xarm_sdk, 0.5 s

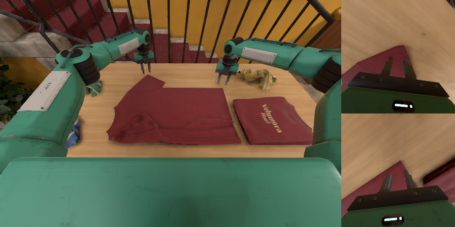R 678 -326 882, -13 -8 -99, -40 -91 13, 35. L 790 167 882, -7 4 -100, 40 -92 -6, 32. Base. Head 0 57. Camera 127 -1 1384, 54 0 -84, 0 -100 0
right.set_servo_cartesian([677.5, -326.1, 881.7, 172.8, 5.2, -24.2])
right.set_gripper_position(270)
left.set_servo_cartesian([790.0, 166.7, 881.9, -176.5, 2.7, 23.5])
left.set_gripper_position(246)
base.move(0.0, 0.0, 0.0)
head.move(0.1, 57.4)

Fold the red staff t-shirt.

right.set_servo_cartesian([676.4, -325.6, 866.0, 179.1, 1.4, -3.9])
left.set_servo_cartesian([801.9, 160.5, 867.7, -179.7, 0.9, 3.5])
base.move(0.1, -0.1, 0.0)
head.move(0.1, 57.3)
